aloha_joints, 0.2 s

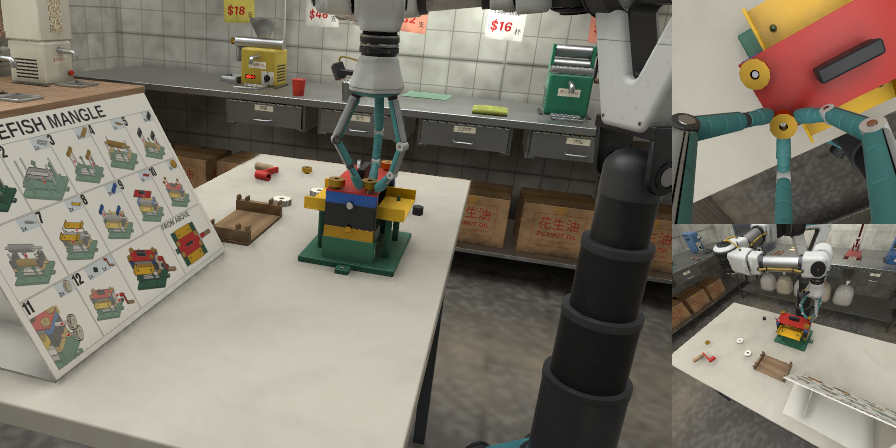R joints 80 41 -84 106 -97 93 66, 446 -108 153, -3 -2 -100, -100 4 3, 21, tips 0 -18 198, 14 9 199, -15 8 199. Torso joints 457. Base. Camera 823 756 413, -33 -88 -34, -94 33 6
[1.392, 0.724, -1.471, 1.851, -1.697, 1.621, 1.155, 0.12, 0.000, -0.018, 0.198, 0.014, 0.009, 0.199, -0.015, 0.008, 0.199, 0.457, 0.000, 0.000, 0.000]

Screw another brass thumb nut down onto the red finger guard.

[1.366, 0.734, -1.443, 1.845, -1.696, 1.618, 1.763, 0.04, 0.000, 0.001, 0.192, -0.012, -0.006, 0.187, 0.010, -0.007, 0.188, 0.457, 0.000, 0.000, 0.000]
